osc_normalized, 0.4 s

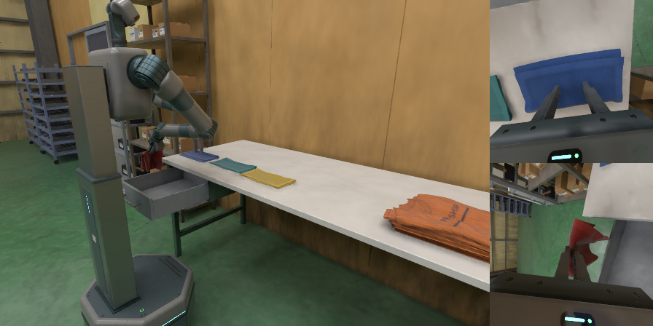R 324 365 879, 7 76 -65, 4 -65 -76, 9. L 628 266 837, 0 0 -100, 0 100 0, 58. Base. Camera -511 -1357 1356, 67 68 -30, 71 -70 -1

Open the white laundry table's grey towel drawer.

[0.003, -0.092, -0.322, -0.074, -0.026, -0.012, 0.93, 0.000, 0.000, 0.000, 0.000, 0.000, 0.000, 0.10, 0.000, 0.000, 0.000]
